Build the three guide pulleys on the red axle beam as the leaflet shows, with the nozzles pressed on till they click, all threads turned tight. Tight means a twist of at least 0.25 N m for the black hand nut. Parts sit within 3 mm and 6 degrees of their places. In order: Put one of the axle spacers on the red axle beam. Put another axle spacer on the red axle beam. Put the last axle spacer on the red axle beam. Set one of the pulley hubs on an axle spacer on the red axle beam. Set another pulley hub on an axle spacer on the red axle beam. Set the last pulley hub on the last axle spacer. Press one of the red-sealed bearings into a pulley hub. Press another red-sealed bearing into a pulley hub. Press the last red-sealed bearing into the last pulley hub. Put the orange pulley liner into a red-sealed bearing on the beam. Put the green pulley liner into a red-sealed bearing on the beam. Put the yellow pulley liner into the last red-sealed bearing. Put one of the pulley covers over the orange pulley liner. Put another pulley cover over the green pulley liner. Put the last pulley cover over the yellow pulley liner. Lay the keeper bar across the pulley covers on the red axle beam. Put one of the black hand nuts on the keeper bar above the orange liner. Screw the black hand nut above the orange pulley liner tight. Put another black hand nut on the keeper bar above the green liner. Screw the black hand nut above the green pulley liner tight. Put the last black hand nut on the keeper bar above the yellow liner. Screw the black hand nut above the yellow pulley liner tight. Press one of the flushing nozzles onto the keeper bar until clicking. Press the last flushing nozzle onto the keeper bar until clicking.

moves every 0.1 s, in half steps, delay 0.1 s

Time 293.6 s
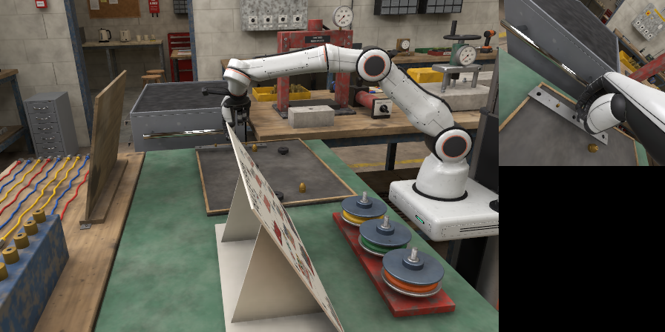C523 R478612600499600500482500598000t523567668i532582674m509580673r486560580l469560573e592542557

R502490501t498480508i502508503m500506505r500497514l501496512
Rt498485507i502504503m501503504
R502498501t498488506m501502503
Rt500500502i500498501m500497501
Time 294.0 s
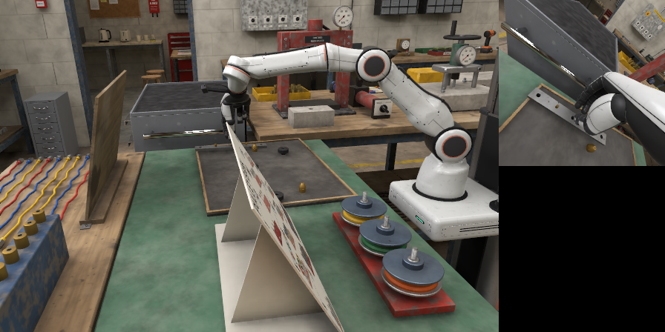C523 R477610600500600500482500598011t521553675i534587678m509583677r486557592l470556584e592542557

Rt500504500i500496500m500496500
Rt500505500i500495500m500496500
Rt500504500i500495500m500495500
Rt500503500i500495500m500496500
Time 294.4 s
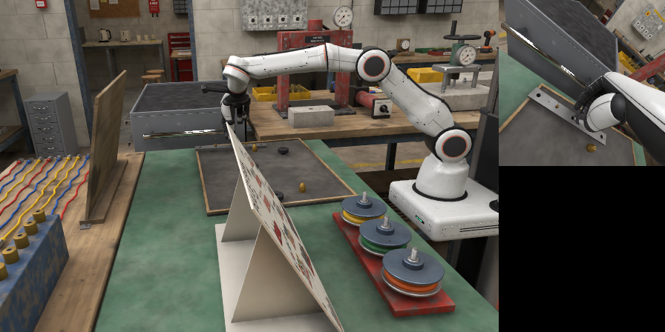C523 R477610600500600500482500598002t521556676i534582678m509578678r486557593l470556585e592542557

Rt500503500i500495500m500496500
Rt499497501i500504502m500496498
Rt499476504i500527505m498486483
Rt497450503i495551503m498480458
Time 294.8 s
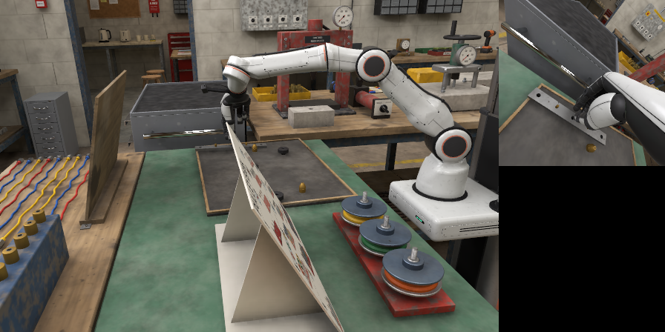C523 R477610600500600500482500598000t521556677i534581679m509573676r486557593l470556585e592542557

Rt501447501i490554498m501487444
Rt503458497i492537495m502502450
Rt502473495i492522494m501507472
Rt500483496
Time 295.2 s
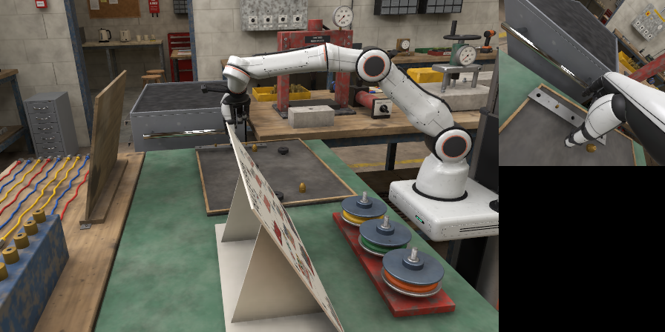C523 R477610600500600500482500598080t522498679i525641679m509559611r486557593l470556585e592542557

Rm500502497
hold
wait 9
Rt500507501i500491502
R501500498t500513501i500485502
